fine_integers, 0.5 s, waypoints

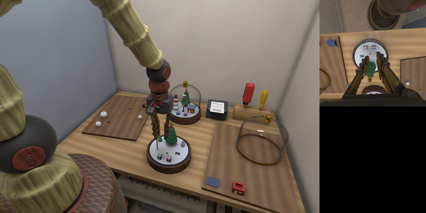R 375 -219 172, 0 -1 -100, 8 100 -1, 25. Base. Camera -164 -379 668, 81 24 -54, 27 -96 -3
37530,-21914,17163,1201,31376,-93,2500,0,0,0

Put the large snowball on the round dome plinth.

46969,-4925,16690,1197,31417,5,5499,0,0,-1
